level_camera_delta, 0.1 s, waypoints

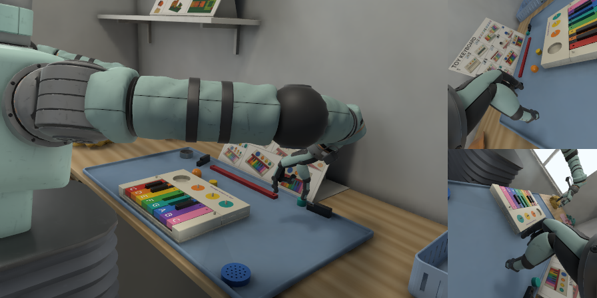R 167 364 798, 0 100 0, -87 0 50, 37, tips 13 6 105, 13 73 105, 6 37 62. L -225 348 1177, 0 100 0, -100 0 9, 36, tips 13 -6 105, 12 -73 106, 5 -37 62. Base. Camera 474, 1 32 95, 100 -4 0

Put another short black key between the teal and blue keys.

R501499500500500500500t500500500i500500500m500500500 L500500500500500501501t500500500i500499500m500500500 B500501500
